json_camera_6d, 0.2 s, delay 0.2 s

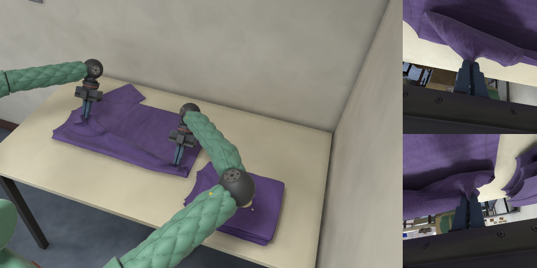R -102 114 1480, -26 96 2, 94 26 -22, 4. L -519 -85 1583, -22 96 19, 94 26 -22, 4. Base. Camera 1192, 3 -71 -71
{"right": {"position": [-0.102, 0.114, 1.480], "rotation": [0.220, 0.040, 0.975, 0.940, 0.260, -0.223], "gripper": 0.004}, "left": {"position": [-0.519, -0.085, 1.583], "rotation": [0.261, -0.127, 0.957, 0.941, 0.255, -0.223], "gripper": 0.004}, "base": [0.000, 0.000, 0.000]}

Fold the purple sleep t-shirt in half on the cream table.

{"right": {"position": [-0.098, 0.116, 1.500], "rotation": [0.220, 0.037, 0.975, 0.940, 0.259, -0.222], "gripper": 0.000}, "left": {"position": [-0.507, -0.079, 1.634], "rotation": [0.262, -0.132, 0.956, 0.941, 0.257, -0.222], "gripper": 0.000}, "base": [0.000, 0.000, 0.000]}
